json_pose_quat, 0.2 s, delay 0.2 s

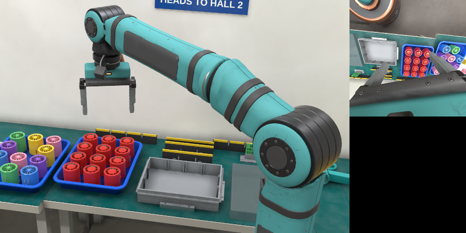R 513 299 303, 0 0 -100, 0 100 0, 110. Camera -534 341 806, 87 -18 -45, -18 -98 4
{"arm": {"position": [0.513, 0.299, 0.303], "rotation": [0.000, 0.000, -1.000, 0.001], "gripper": 0.110}}

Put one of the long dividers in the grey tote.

{"arm": {"position": [0.532, 0.299, 0.303], "rotation": [0.001, -0.039, -0.999, 0.001], "gripper": 0.064}}
